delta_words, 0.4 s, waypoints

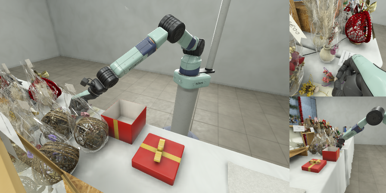R -306 422 534, -19 87 -45, -92 0 40, 0, tips 17 36 106, 19 53 107, 6 44 69, -10 40 60, -21 40 54. Camera 426, 1 50 87, 100 -3 0

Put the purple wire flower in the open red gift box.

R right 13 up 126 away 11 tipaway 4 ccw 8t501503499i500497499m500500497r500502499l500501499
